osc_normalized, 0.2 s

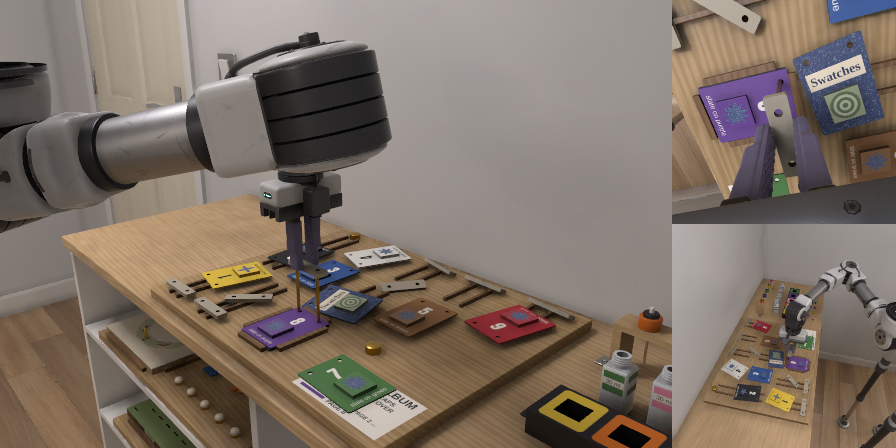R 615 -2 117, 0 0 -100, 100 0 0, 17. Base. Camera 127 -674 448, 60 73 -32, 77 -64 -2

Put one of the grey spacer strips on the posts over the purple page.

[0.000, 0.009, -0.020, 0.000, 0.000, 0.000, 1.00, 0.000, 0.000, 0.000]
